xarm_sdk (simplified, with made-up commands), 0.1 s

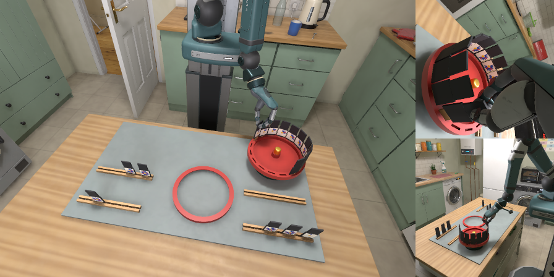R 397 264 971, 32 -12 -94, 48 88 6, 0, tips 16 38 124, 21 53 125, 4 52 125. Base. Camera 1002 129 1479, -69 -7 -72, -15 99 5
arm.set_servo_cartesian([396.9, 264.3, 970.7, 176.5, 19.8, 150.1])
arm.set_gripper_position(0)
arm.move_thumb(15.6, 37.9, 123.6)
arm.move_index(21.1, 53.4, 125.1)
arm.move_middle(4.0, 51.8, 125.0)
base.move(0.0, 0.0, 0.0)

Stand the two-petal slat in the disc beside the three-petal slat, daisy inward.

arm.set_servo_cartesian([397.0, 264.5, 966.2, 176.5, 19.8, 150.1])
arm.set_gripper_position(4)
arm.move_thumb(16.2, 46.1, 120.9)
arm.move_index(20.8, 49.0, 123.6)
arm.move_middle(4.3, 48.0, 123.1)
base.move(0.2, 0.0, 0.0)
